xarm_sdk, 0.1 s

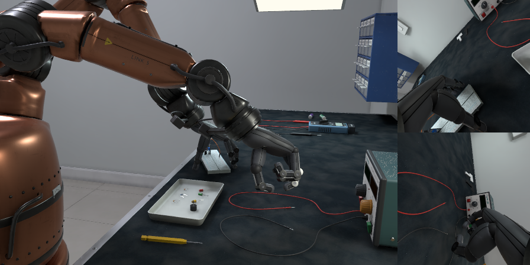R 755 -101 57, 21 -32 -92, 85 52 1, 8, tips 15 25 90, 15 54 92, 5 36 62, -8 34 55. L 587 131 15, 1 0 -100, -90 -43 0, 81, tips 13 7 104, 18 -86 105, 3 -86 105, -11 -87 102. Camera 789 -686 301, -28 93 -24, 96 28 -1
right.set_servo_cartesian([754.9, -100.8, 57.1, 179.6, 22.6, 121.4])
right.set_gripper_position(85)
right.move_thumb(14.5, 24.6, 90.3)
right.move_index(14.6, 54.0, 91.5)
right.move_middle(5.4, 36.4, 62.2)
right.move_ring(-8.2, 34.0, 55.4)
left.set_servo_cartesian([586.8, 130.9, 14.8, -179.8, -0.4, -64.6])
left.set_gripper_position(850)
left.move_thumb(12.6, 7.4, 104.2)
left.move_index(17.8, -85.8, 105.4)
left.move_middle(3.4, -85.9, 105.2)
left.move_ring(-10.5, -86.6, 102.2)

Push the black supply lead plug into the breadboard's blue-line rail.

right.set_servo_cartesian([754.9, -100.8, 57.0, 179.6, 22.6, 121.4])
right.move_thumb(14.5, 25.1, 90.4)
right.move_index(15.0, 54.0, 92.1)
right.move_middle(5.4, 36.4, 62.3)
right.move_ring(-8.4, 34.2, 55.4)
left.set_servo_cartesian([587.1, 130.9, 10.4, -179.8, -0.4, -64.5])
left.set_gripper_position(848)
left.move_thumb(12.7, 6.9, 104.6)
left.move_index(17.7, -85.8, 105.6)
left.move_middle(3.3, -85.9, 105.2)
left.move_ring(-10.6, -86.1, 102.1)
